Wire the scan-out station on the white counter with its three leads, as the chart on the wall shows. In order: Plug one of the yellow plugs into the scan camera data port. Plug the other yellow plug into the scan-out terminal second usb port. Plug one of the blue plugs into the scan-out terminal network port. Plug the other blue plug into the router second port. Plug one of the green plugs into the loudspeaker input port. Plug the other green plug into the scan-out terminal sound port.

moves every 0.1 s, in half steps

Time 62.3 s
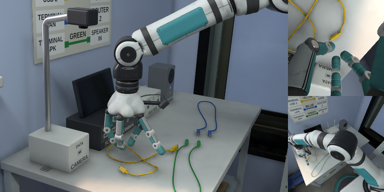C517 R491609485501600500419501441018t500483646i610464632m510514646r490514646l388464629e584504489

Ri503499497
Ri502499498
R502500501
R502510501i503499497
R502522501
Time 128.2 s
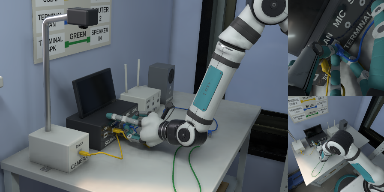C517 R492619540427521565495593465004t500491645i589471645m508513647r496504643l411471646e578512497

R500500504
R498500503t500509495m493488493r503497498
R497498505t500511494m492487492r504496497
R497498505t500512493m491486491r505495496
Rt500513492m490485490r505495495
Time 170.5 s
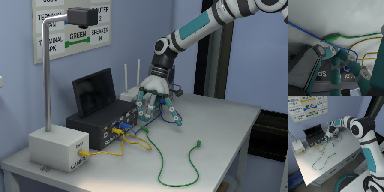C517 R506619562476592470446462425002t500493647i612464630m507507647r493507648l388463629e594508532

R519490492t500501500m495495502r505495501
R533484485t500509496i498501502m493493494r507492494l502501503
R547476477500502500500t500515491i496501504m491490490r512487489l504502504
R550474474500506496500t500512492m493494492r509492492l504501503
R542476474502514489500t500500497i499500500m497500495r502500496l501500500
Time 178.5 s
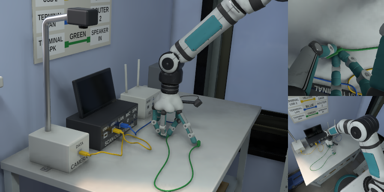C517 R524628551500600501415500447007t500489646i606466635m507509646r493510646l394466635e594499518

Ri494502505l506502505
Ri494502504l506502504
Ri495502503l505502504
hold
Ri495502503l504501502
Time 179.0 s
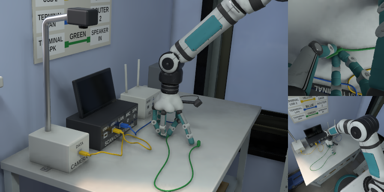C517 R524628551500600501415500447007t500489646i598468641m507509646r493510646l401468641e594499518

R504500500i494502503l500499500
R504494500
R503478499i496501502l496499497
R503460499497500501500t500510494i496501502m494492495r506492495
R503450502493494503500
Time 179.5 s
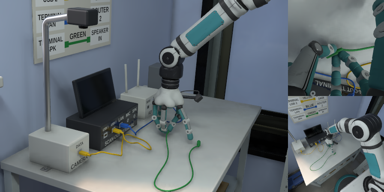C517 R524622551500600499415499447007t500489646i591471645m507509646r493510646l404469642e596497518

R503450507490488505500r506492494
R504460509484482511500
R503472511480476518500
R502482513478470522500
R499488513477470526500t500512493m493490493r508491493
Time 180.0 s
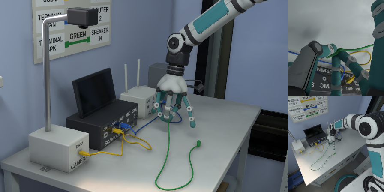C517 R524614553487597481431477432007t500489646i589471645m506509646r493510646l405469643e602493521

R493496515482474526500t500514492m492489492r508489493
R485504517488478523500t500515490m491488490r509488491
R474512517492486516500t500513492m493490492r508490493
R464518518495494509500t500511493m494492494r506491494
R459516517498498503500
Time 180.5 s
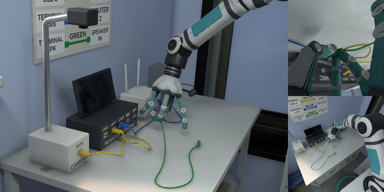C517 R516617558476592470445461426007t500489646i589471645m506509646r493509646l405469643e600499528

R456510518
R462502517
R469500516
R478500513
R486500508
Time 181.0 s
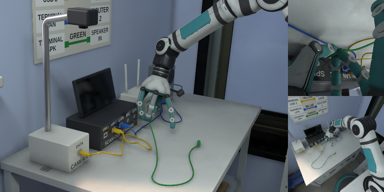C517 R507618562476592470446461426007t500489646i589471645m506509646r493509646l405469643e594507531

hold
hold
hold
R502498501
hold
R497496501
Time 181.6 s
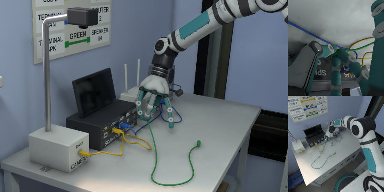C517 R506618562476592470446461426007t500489646i589471645m506509646r493509646l405469643e594508532

R491494499
R488496500
R490496501
R496496500t500512493m494491494r507491494
Rt500514492m493490493r508490493
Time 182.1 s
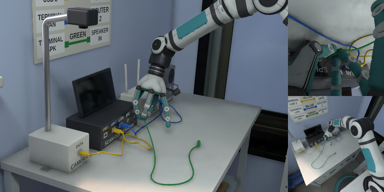C517 R504618562476592470445461426007t500489646i589471645m506509646r493509646l405468643e593509532

Rt500515491m492488492r509488492
Rt500516490m492488491r509488491
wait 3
R501496498
hold
hold
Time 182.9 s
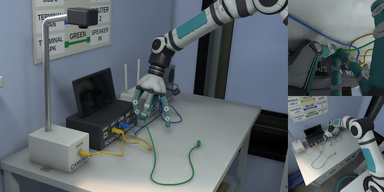C517 R503618562476592470445461426006t500489646i589471645m506509646r493509646l405468643e592509532

hold
R500498500
R499498502
R499498502
R499498502
R501500505
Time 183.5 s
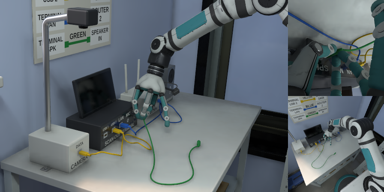C517 R503617562476592470445461426006t500489646i589471645m506509646r493509646l405468643e592509532

R504500509501498503500
R505500510499496506500
R507500511499496509500t500511493m494492494r506492494l496499497
R505502510499496509500t500505497r505495496l495498497
R503500507499496509500i501500499m494495496
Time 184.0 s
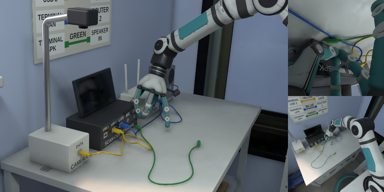C517 R503618565471590469450458424000t500495643i589471645m506505644r494506644l404469643e593510534

R502498504499498506500t500496504i524492484m499503503r500502503l482494486
R501498503500500504500t500498504m498501503r501500503
R502498501t500500503m497500502r502499502
Rt500503501m495496502r505495502
Rt500504498i501500499m494495499r506494499l499500499
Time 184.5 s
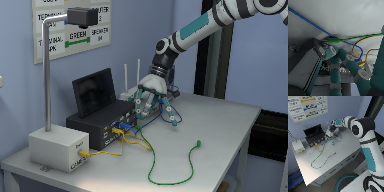C517 R503618565469589468452456424001t500494647i612463629m507507650r493507651l387463629e594509534

Rt500511493i496501503m491490492r510489492l502501502
Rt500514491i494502505m489488490r512487490l507502506
R507496497t500507497i494502505m493495496r507494496l506502505
R517492491t500503499i494502505m495497498r506496498l506502505
R533486485i494502505l506502504
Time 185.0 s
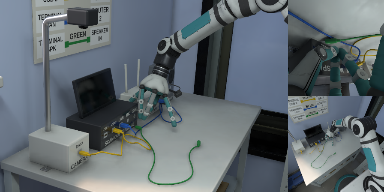C517 R505617564469589468452456424000t500495647i605466636m506506649r494505651l395466636e595508534

R551480477i494502504r506496497
R559476472499502497500t500502498m496497497r505497497l502501502
R554478469501508491500t500497499i503499498m499502497r500504499l496499497
R535484469500514484500t500490500i510497493m505510500r497508498l491497493
R510490471502522478500t500488500i511497491m506512500r496509497l492497492
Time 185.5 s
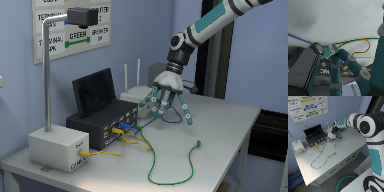C517 R517613557472591470445460427004t500491646i605466636m507508648r493507649l395466636e602496527

R492496474505530473500i508498493m503507499r494510500l491497492
R481498477509534470500r497505498l496499496
R478500478510536471500i502499498r499502499l496499496
R476500478514540473500i502499497
R477504479516540477500i504499496
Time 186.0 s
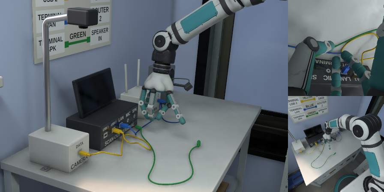C517 R512613551492599487414486452020t500482646i609465633m510514647r490515647l387464629e596498521

R477506479519538481500i504499496
R477514484517532487500t500503500i504499496m498497500r502497500
R476528493514524492500t500504500i503499497m497496500r503496500
R477536503509514496500t500504500m497496500r503496500
R481540508504506498500t500504501m497495500r503496500
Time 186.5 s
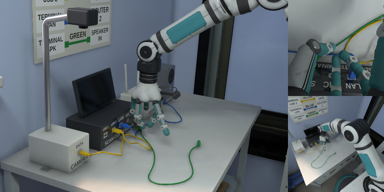C517 R505620549500600500404500472012t500486646i610465632m508511647r492511647l387463629e588505517

R489538507t500504501m497495500r503496500
R493530503t500505500m496495500r503495500
R498518503t500506499m495494501r504495499
R501508503t500506499m495495501r505494501
R502502501t500505500r505495501
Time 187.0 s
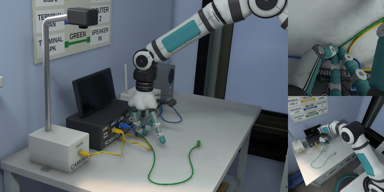C517 R503627550500600500404500472000t500493647i610465632m506506650r493506650l387463629e584510518

R503500499t500504498i502499498m493493497r505495496l501500501
Rt500510494i500499500m489488493r510490493l505501504
Rt500517488i497501502m485483488r514485489l506502505
Rt500518488i495502504m485483487r515484489l506502505
Ri494502505l506502505
